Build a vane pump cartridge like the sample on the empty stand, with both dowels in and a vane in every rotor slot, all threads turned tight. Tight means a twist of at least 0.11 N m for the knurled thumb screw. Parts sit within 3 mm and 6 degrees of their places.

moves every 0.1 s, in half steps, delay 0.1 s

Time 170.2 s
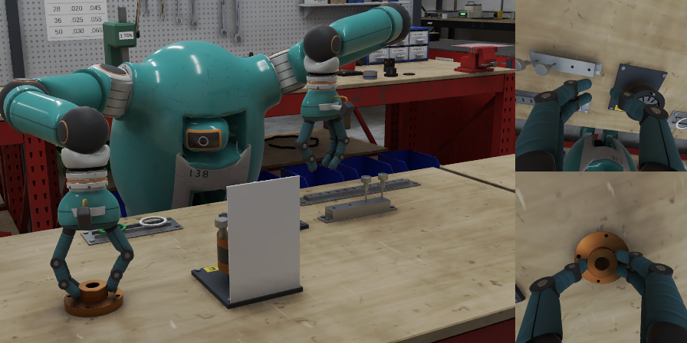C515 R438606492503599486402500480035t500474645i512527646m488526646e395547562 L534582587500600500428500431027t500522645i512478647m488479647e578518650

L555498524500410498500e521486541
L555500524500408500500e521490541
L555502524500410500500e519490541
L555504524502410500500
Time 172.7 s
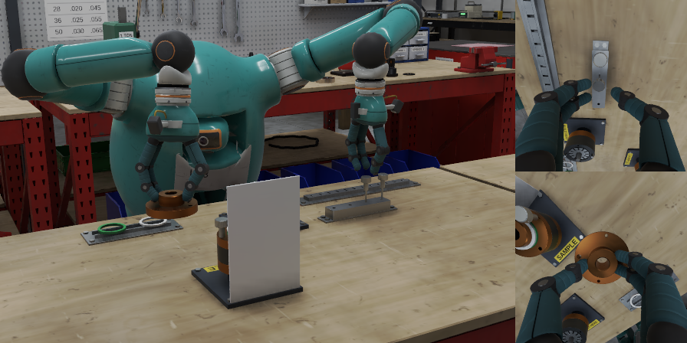C515 R468579534496599486404500528035t500475645i512527646m488526646e401533563 L557587597500600500544500410027t500523645i512478647m488478647e586517665

R565482592500532498500
R565484592502532498500
R565486592502530500500
R567488590500530500500e576484504
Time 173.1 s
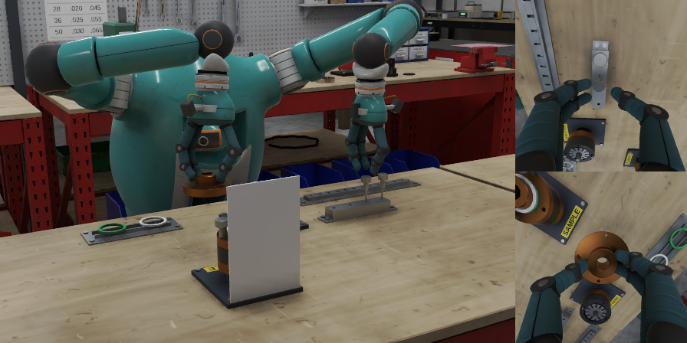C515 R482577554493599487413500549035t500475645i512527646m488526646e414531562 L557587597500600500544500410027t500523645i512478647m488478647e586517665

R565492590500532500500e574468512
R565494592502532500500e573460520 Le500498502
R565496590500530498500e577470522
R558506584500528500500e577490520
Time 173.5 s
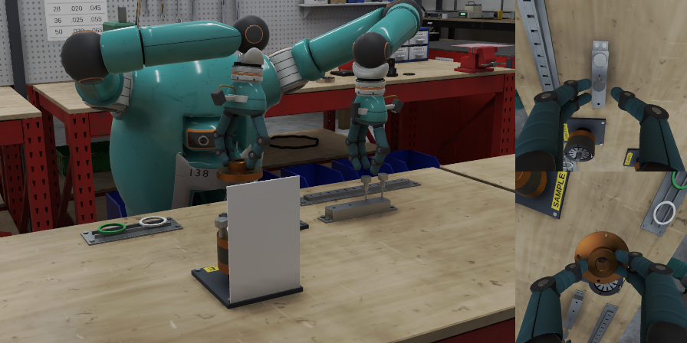C515 R496576573490599489427500568035t500475645i512527646m488526646e431525566 L557587597500600500544500410027t500523645i512478647m488478647e586517665

R542516561500522500500e556500514
R525526535502512498500e530506507
R508520514e510508500
Re502502500
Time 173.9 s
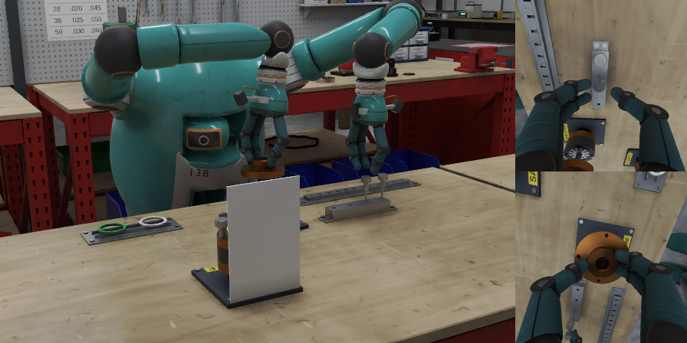C515 R504581585489599491436500577035t500475645i512527646m488526646e439526568 L557587597500600500544500410027t500523645i512478647m488478647e586516665

R500494500500500500500
hold
hold
hold
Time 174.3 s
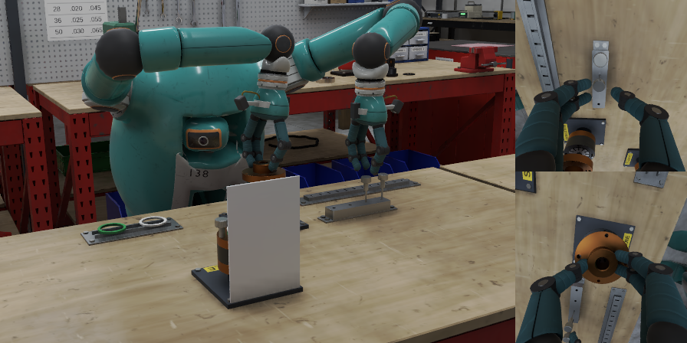C515 R504582585489599491436500577035t500475645i512527646m488526646e439526568 L557587597500600500544500410027t500523645i512478647m488478647e586516665

hold
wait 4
R498496500
R498498496500502502500
R498502494
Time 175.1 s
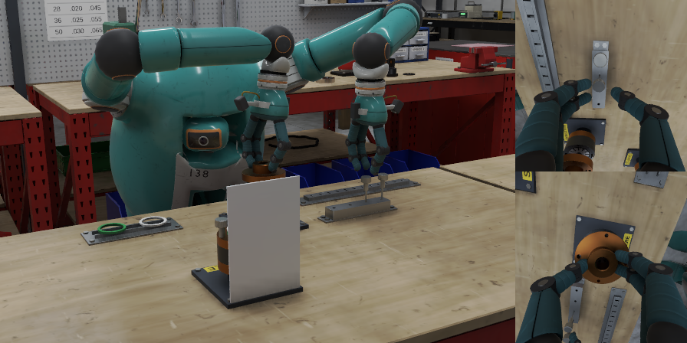C515 R503582584488599491436499577035t500475645i512527646m488526646e439526567 L557587597500600500544500410027t500523645i512478647m488478647e586516665

R498504496500502502500
R498504498
R498502500
R500502502
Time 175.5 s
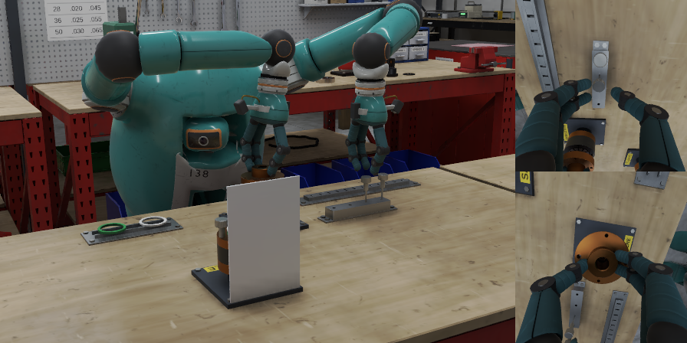C515 R503584584487599491437499578035t500475645i512527646m488526646e439527567 L557587597500600500544500410027t500523645i512478647m488478647e586516665

R500502500
R500502500
R500500500
R500502502
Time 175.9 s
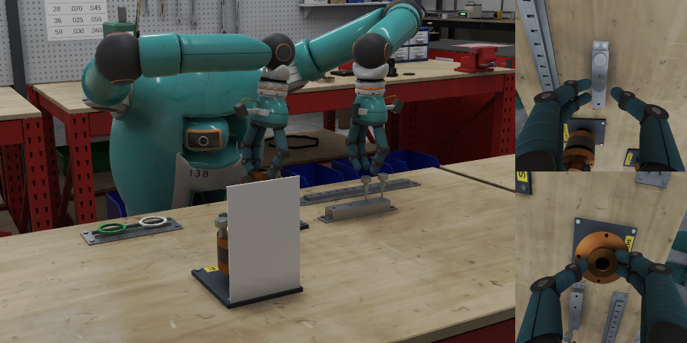C515 R503586583487599491437499578035t500475645i512527646m488526646e439528567 L557587597500600500544500410027t500523645i512478647m488478647e586516665

R500504502
R500506502
R500506500t500524491i500479493m500480493
R500506500
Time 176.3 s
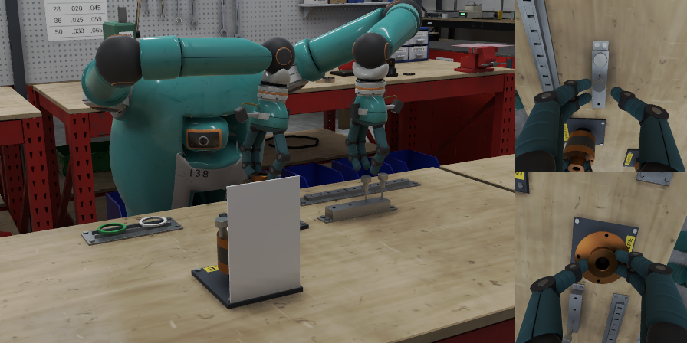C515 R503587583487599491437499578034t500475645i512527646m488526646e439529567 L557587597500600500544500410027t500523645i512478647m488478647e586516665

R500508500
R500494500
hold
hold
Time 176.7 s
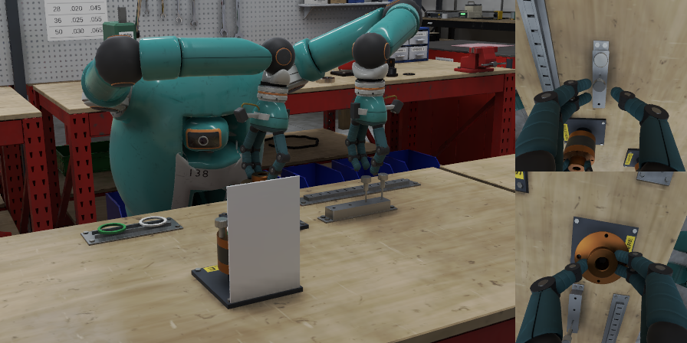C515 R503587583487599492437499578034t500474645i512526646m488525646e439529567 L557587597500600500544500410027t500523645i512478647m488478647e586516665

hold
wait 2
R500500502t500513496i500489497m500490497
Rt500499500i500499500m500499500
Rt500499500i500501500m500501500
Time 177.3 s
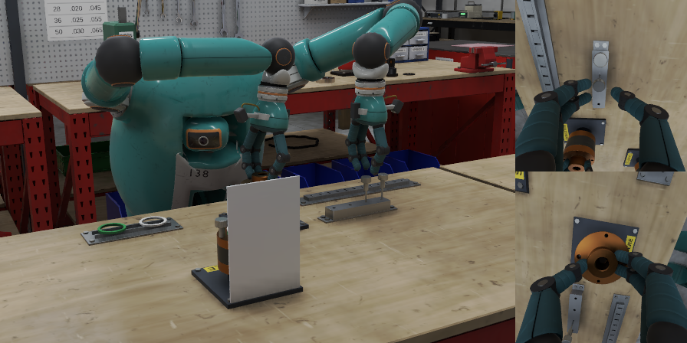C515 R503587584488599491437499578037t500472645i512527646m488526646e439529567 L557587597500600500544500410027t500523645i512478647m488478647e586516665

R500500500t500498500i500503500m500503500
Rt500497500i500504500m500504500
Rt500495500i500505500m500505500
hold
Ri500502500
